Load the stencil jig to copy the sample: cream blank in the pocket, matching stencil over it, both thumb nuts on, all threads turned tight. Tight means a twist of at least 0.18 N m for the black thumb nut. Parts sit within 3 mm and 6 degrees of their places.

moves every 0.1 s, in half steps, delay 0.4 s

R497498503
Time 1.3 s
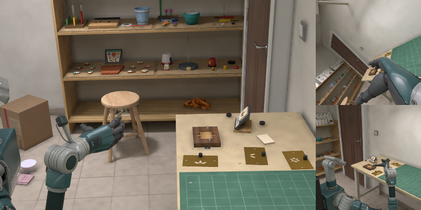C523 R450650572492510599599489509096t515488623i521606624m504606625r487607622l472604602e408727502

hold
R496496505504496501500
R492492510507492505500e500500500
R490486515512488509500e500498500
R484480520516482514500e501496498
R482474521523476519500e502498501
R482466521528472523500e504496501
R482458519534468530500e507494505
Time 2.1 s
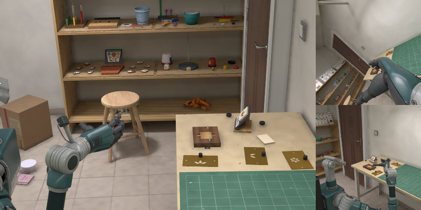C523 R449649573487505599599492513096t515488623i521606624m504606625r487607622l472604602e408727502

R482452519537464537500e507494505
R487448512542460543500e507494505
R493442506544458548500e507492503
R505440498547454558500e507490503
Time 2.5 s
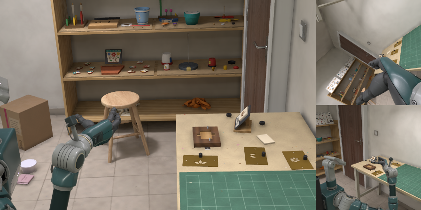C523 R445642577470484594595503531096t515488623i521606624m504606625r487607622l472604602e410726503

R521438491548452565500e509490505
R539440482551452570500e509490505
R558446477551450576500e511490506
R576456473550450583500e512490509
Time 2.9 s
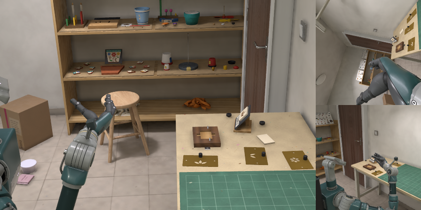C523 R443629577457446572577519561096t515488623i521606624m504606625r487607622l472604602e411724503

R596468472551450587500e509488505
R612486473551450592500e509488505
R628506477552452596500e509488505
R636528484550452600500e509488505
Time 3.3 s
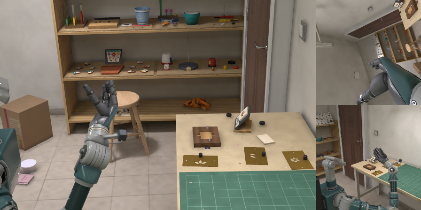C523 R455617571478408533539523589096t515488623i521606624m504606625r487607622l472604602e414721505

R638550491550454600500e509486505
R637572487549462599500e504486500
R631590463549478599500
R617604437545492598500
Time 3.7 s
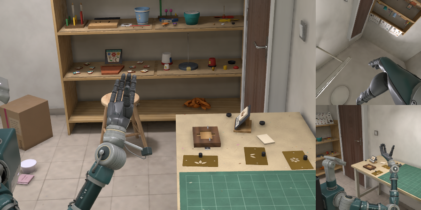C523 R483617564536407501497499600096t515488623i521606624m504606625r487607622l472604602e416718506

R600618426543500597500e481492476
R577628430541502592500
R555634444538502589500
R533632450535502583500
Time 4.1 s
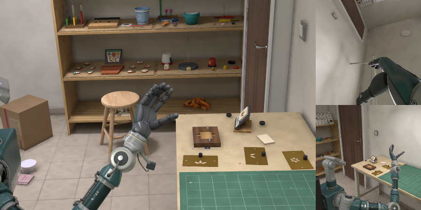C523 R512635557587453486493460591096t515488623i521606624m504606625r487607622l472604602e416716505

R515624459533504576500
R499614468530504569500
R490604475526504563500
R482588480522504555500
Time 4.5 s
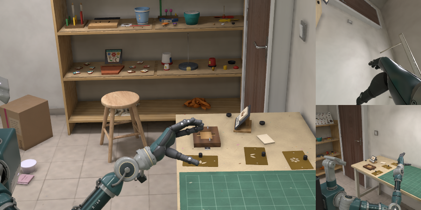C523 R525664544597516481525442577096t515488623i521606624m504606625r487607622l472604602e412714501

R478572485519502547500
R478558492515502540500
R479544492512502532500
R482532496509502522500
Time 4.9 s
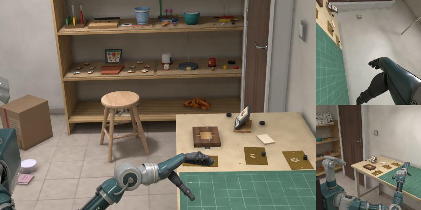C523 R524688538580559486552445565096t515488623i521606624m504606625r487607622l472604602e410713498

R486518497505502515500
Re497496497
R497500503501500503500
hold
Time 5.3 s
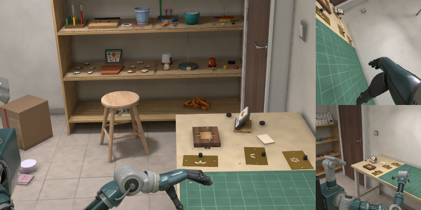C523 R520698536564577491565453560096t515488623i521606624m504606625r487607622l472604602e408713497

hold
hold
hold
hold
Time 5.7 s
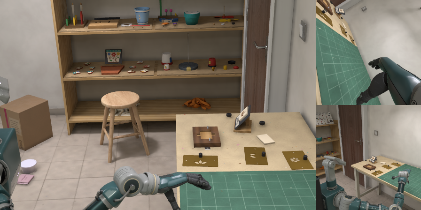C523 R519700536561579492567454559096t515488623i521606624m504606625r487607622l472604602e408712496

R497496503
hold
R497496503
R497498503
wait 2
R497496501
R497490501e500492500
R497478501e498480499
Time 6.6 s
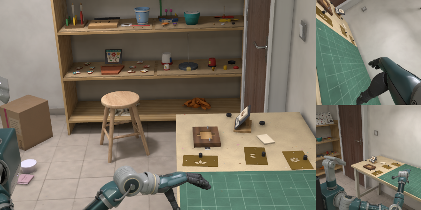C523 R519700536561579492567454559096t515488623i521606624m504606625r487607622l472604602e408712496

R497466503e498466499
R497454503e500456500
R499446504e502450501
R499438502e504448501
R497448501e504454501
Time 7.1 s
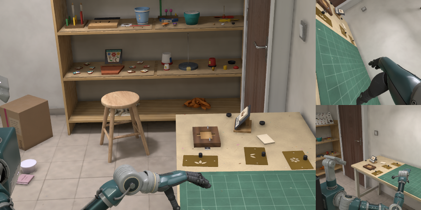C523 R519697536561579492567454559096t515488623i521606624m504606625r487607622l472604602e408708496

R497456501e500462500
R497462501e501466503
R497456501e499460502
R497454503e500454500
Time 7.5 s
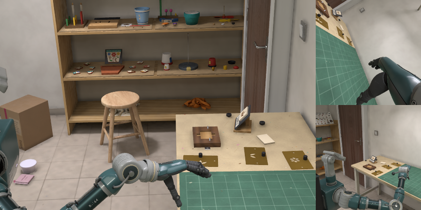C523 R519686536561579492567454559096t515488623i521606624m504606625r487607622l472604602e409698496

R497452503e500454500
R497452503e500456500
R499456502e500458500
R497458501e500460500
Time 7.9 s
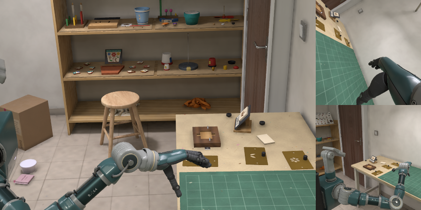C523 R519678536561579492567454559096t515488623i521606624m504606625r487607622l472604602e409690496

R497458501e500460500
R497458503e500460500
R497458503e500462500
R497460503e501464503
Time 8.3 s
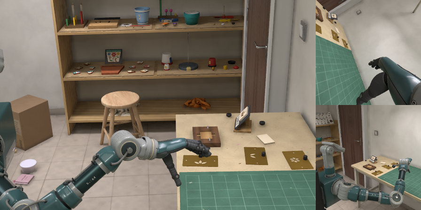C523 R519669536561579492567454559096t515488623i521606624m504606625r487607622l472604602e409682496

R497460503e500460500
R499464504e498462499
R497474501e496468499
R497486501
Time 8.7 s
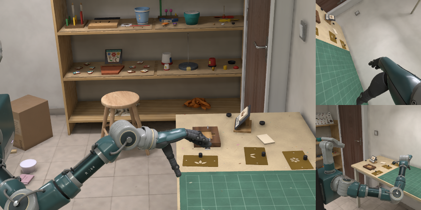C523 R518661536561579492567454559096t515488623i521606624m504606625r487607622l472604602e409674496

hold
hold
hold
hold
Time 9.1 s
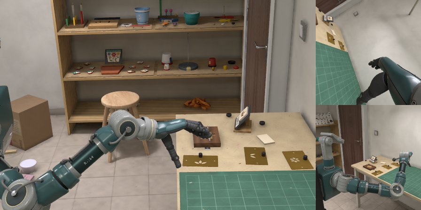C523 R518655536561579492567454559096t515488623i521606624m504606625r487607622l472604602e408667496

hold
B500501500
B502504499
B504508498
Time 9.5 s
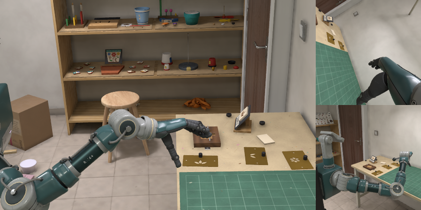C523 R519655536561579492567454559096t515488623i521606624m504606625r487607622l472604602e408667496

B506513497
B508518496
B510523495
B512528494
B514533493
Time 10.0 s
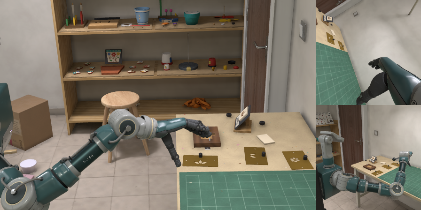C523 R519655537561579492567454559096t515488623i521606624m504606625r487607622l472604602e409667499

B516537492
B517541491
B519544490
B521548489
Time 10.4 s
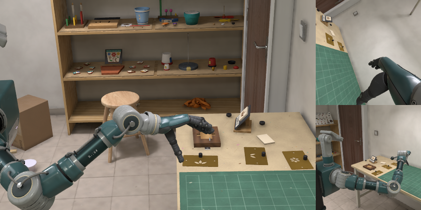C523 R522655545561579491568454558096t515488623i521606624m504606625r487607622l472604602e411667508

B523552489
B525556488
B526559487
B527562486
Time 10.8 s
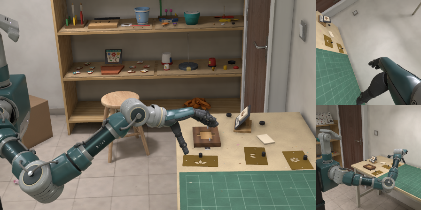C523 R526655557561579490569454556096t515488623i521606624m504606625r487607622l472604602e415667524

B528564486
B530567486
B531569485
B531571484
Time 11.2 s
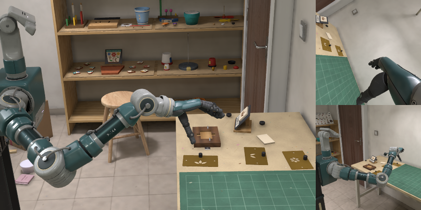C523 R534655573560579487571454553096t515488623i521606624m504606625r487607622l472604602e421667545

B532572484
B532573484
B533574484
B533574483
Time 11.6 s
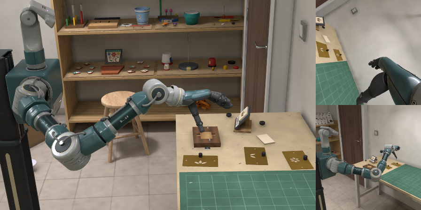C523 R543655593560579485573454550096t515488623i521606624m504606625r487607622l472604602e430667569

B533575483
B533575483
B533575484
B533573484
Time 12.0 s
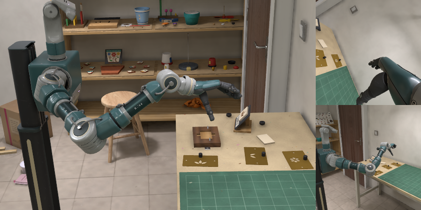C523 R554655613559579482575454547096t515488623i521606624m504606625r487607622l472604602e440667595

B532572484
B532571484
B531570485
B530568485
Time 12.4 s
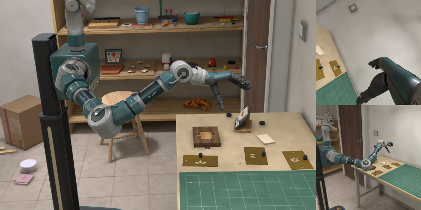C523 R566655633558579480577454544096t515488623i521606624m504606625r487607622l472604602e451667620

B529565486
B528562486
B526560487
B525557487
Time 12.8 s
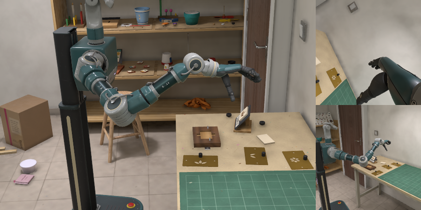C523 R579655652557579477579454540096t515488623i521606624m504606625r487607622l472604602e463667644

R498498504 B523554488
B522550489
B520546490
B519542490
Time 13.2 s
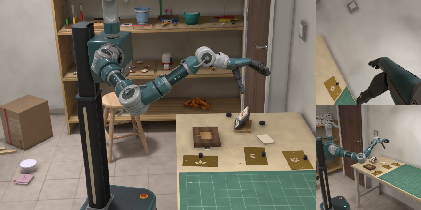C523 R590655668556579475581454537096t515488623i521606624m504606625r487607622l472604602e474667664

B517538491
B515534492
B512529494
B510525495
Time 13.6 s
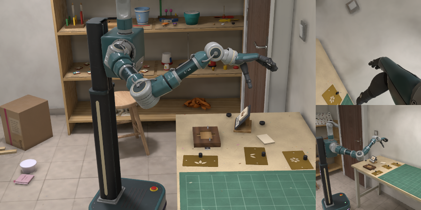C523 R600655681555579473582454535096t515488623i521606624m504606625r487607622l472604602e483667679

B508520496
B507515497
B505510498
hold
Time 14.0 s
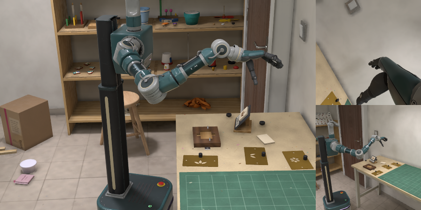C523 R606655688555579472583454533096t515488623i521606624m504606625r487607622l472604602e489667689

hold
hold
hold
hold
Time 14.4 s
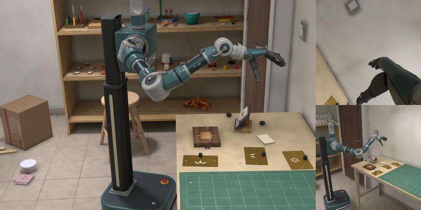C523 R609655692555579472583454532096t515488623i521606624m504606625r487607622l472604602e492667692

hold
E490503
E466510
E431520
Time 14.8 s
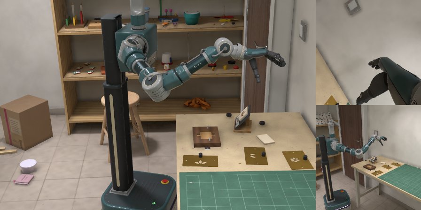C523 R609655692555579472583454532096t515488623i521606624m504606625r487607622l472604602e492667692

E398530
E375537
E370539
E383535
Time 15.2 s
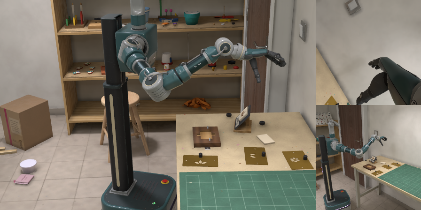C523 R609655692555579472583454532096t515488623i521606624m504606625r487607622l472604602e492667692

E414526
hold
hold
hold
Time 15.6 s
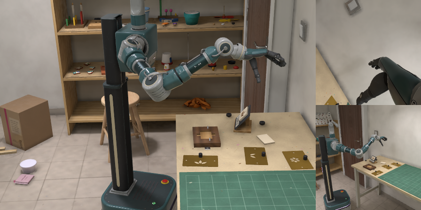C523 R609655692555579472583454532096t515488623i521606624m504606625r487607622l472604602e492667692

hold
hold
R497498503
hold
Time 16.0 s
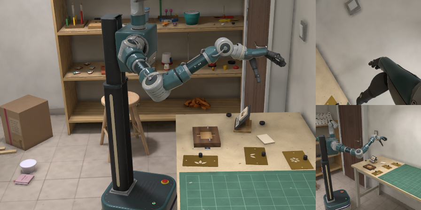C523 R609655692555579472583454532096t515488623i521606624m504606625r487607622l472604602e492667692

Rm500499500
Ri498500500m500488501r500494501l500499501
Ri496500500m500457488r500467498l502482507
Ri495500500m501442464r502438474l505451500
Rm502454454r502443453l507437474
Ri498500500m502478464r503467451l505454452
Rm501495484r502492471l503482460
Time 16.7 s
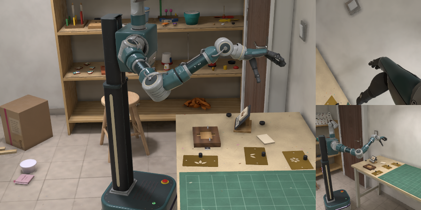C523 R609655692555579472583454532096t515488623i520606624m504599626r488603622l472603603e492667692

Rm501498493l500499480
Rm500500495l501500497
R497508503501500501500t500505501i500495501r500501496l501501497
R496530504504500507500t500510501i500489501
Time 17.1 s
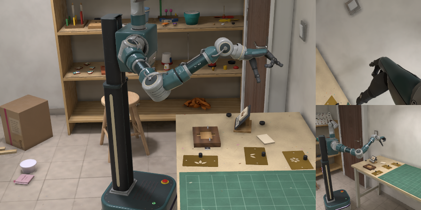C523 R609655692555579472583454532072t515488623i516604624m506544580r490540575l478537572e492667692

R494560503506500511500t500512501i500488501
R491590503506500511500t500511500i499487496l500500499
R491612503504502510500t500511494i500487487
R491618503503502509500t500512487i500493493
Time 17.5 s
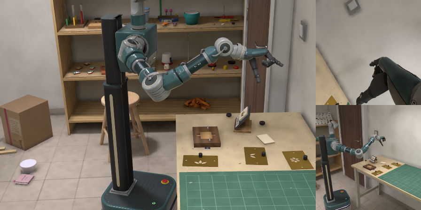C523 R609656692554579472583455532068t515490624i516602625m506544574r490540568l479538561e491668692

R493618501506500511500t500505493i500497492
R494618503508500517500t500502494i500499496
R497618503512500524500t500502498i500498498
R499612501515500530500t500506496i500495499m500500499r500500498l500500499
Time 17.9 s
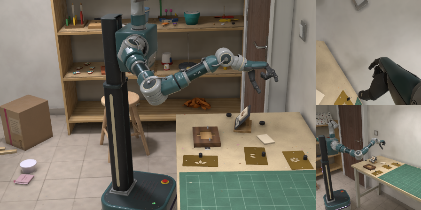C523 R608675692548584475587460530043t515506622i515583618m506544574r490540567l479539560e487675692

R500600500519500534500t500501499i500499500m500500501r500500499l500500499
R500590500519500537500t500503500i500496498m500500499r500500499
R501580501519500537500t500505500i501495498m500500497r500500497l500500498
R501578501518500536500t500499498i500502499m500500501r500500501l500500501
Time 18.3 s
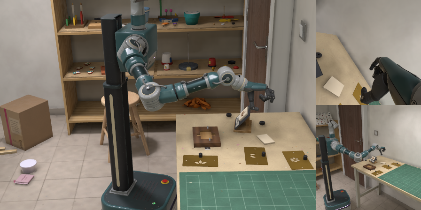C523 R607699692536591481591470527036t516511614i515582613m506544574r490540567l479539560e488681695

R500574503515500530500m500500501
R500564503510500519500m500500502
R499546501503502509500e521502513
R496522501500502503500e507500504
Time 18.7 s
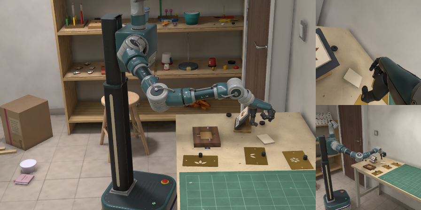C523 R606718692512599494596490525029t515516613i516576611m506544572r490540564l479539558e499682700

hold
hold
R500498503
hold
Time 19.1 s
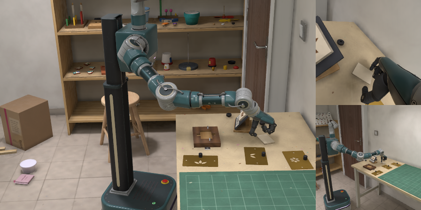C523 R606730692500600500597500524035t515512611i515581611m506544574r490540566l479539560e503683703

R503500506
R504502507
R508504509500498500500
R508504509
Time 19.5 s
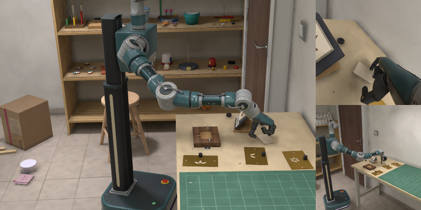C523 R606730692500600500597500524035t516512611i515581611m506544574r490540566l479539560e503683703

R508504509
R506504509
R506504509
R506504509
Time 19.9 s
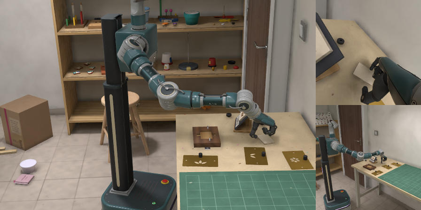C523 R608731693500600500597500525035t516512611i515581611m506544574r490540566l479539560e505683705

R507504510499498499500
R507504510
R506506509
R504506507
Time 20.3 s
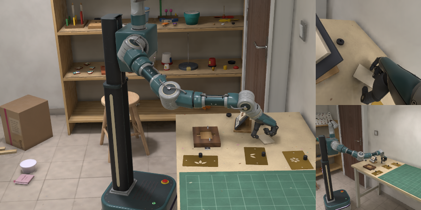C523 R609732694500600500597500525035t516512611i515581611m506544574r490540566l479539560e507683706

R503508506
R500510503
R499510501
R497508503
